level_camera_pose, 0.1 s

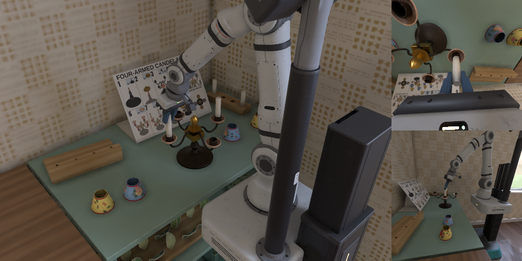R -101 696 1098, -24 94 25, -73 0 -68, 19. Base. Camera 928, 0 56 83, 100 1 0
R475674525476594525427500432019 B500500500

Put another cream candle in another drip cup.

R475675525476594525427500432016
